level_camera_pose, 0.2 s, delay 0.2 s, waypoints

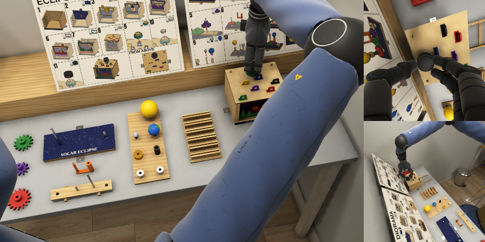R 166 937 902, -1 100 0, -19 0 -98, 29, tips 0 -26 176, 15 25 178, -15 25 178. Base. Camera 1096, -5 81 58, 100 6 0
R542734475499600500481500402029t500500500i500500500m500500500 B500500500

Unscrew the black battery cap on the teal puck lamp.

R542734475500600500415500447029m500499500 B500500499
